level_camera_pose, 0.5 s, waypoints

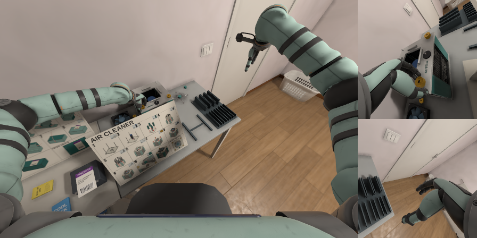R 321 300 542, 0 100 -4, 54 3 84, 69, tips 12 -2 104, 18 80 105, 3 80 105. L -207 517 480, 0 100 -1, -26 -1 -97, 34, tips 12 -16 104, 18 -63 105, 3 -63 105. Base. Head 0 52. Camera 706, 0 79 61, 100 0 0
R580575386500600496554503584069t500500500i500500500m500500500 L448629370500600499474499403034t500500500i500500500m500500500 B500500500 E500500

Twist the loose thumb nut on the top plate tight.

R580575385500600497554503584069i500501500m500501500 L448629371500600500564500423034i500501500 E500499
